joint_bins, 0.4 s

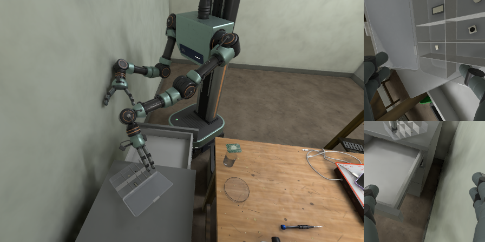R joints 24 -8 94 39 -81 30, 629 -23 737, 46 72 -52, 88 -45 16, 126, tips 0 -75 146, 12 74 147, -12 74 147. L joints 57 -2 31 -45 -87 89, 687 379 665, 6 69 -72, -6 -72 -69, 100, tips 0 59 145, 12 -58 147, -12 -58 147. Torso joints 472. Camera 825 785 1349, -45 -55 -70, -79 61 3

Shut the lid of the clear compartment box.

128 128 128 128 128 128 255 128 128 128 128 128 128 128 128 128 123 129 147 129 119 116 152 128 117 128 128 138 128 128 138 128 128
